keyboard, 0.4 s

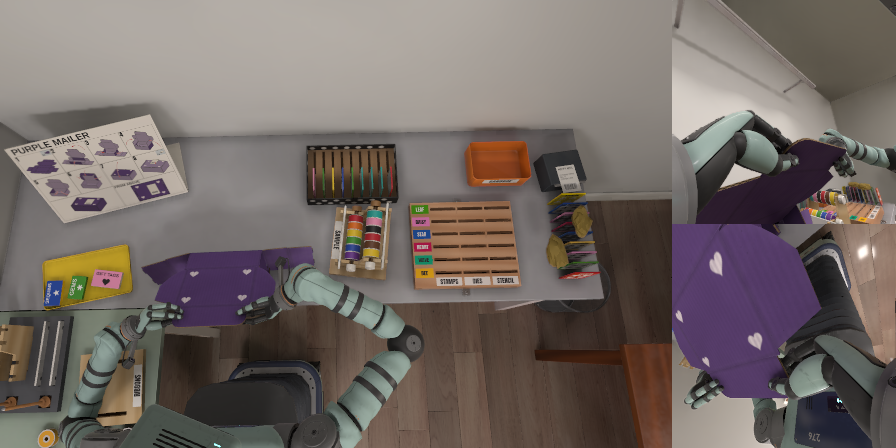R -248 1126 81, -97 -10 -24, 1 91 -41, 3, tips 14 31 104, 19 47 105, 4 46 105. L -404 1124 78, 98 18 7, -11 82 -56, 0, tips 13 -32 104, 18 -42 105, 3 -42 105. Base. Camera 2206, -1 96 27, 100 1 0

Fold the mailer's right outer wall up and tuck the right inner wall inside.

R> z29 thumb -1 -14 0 index -1 15 0 middle 0 15 0 L> index 0 1 0
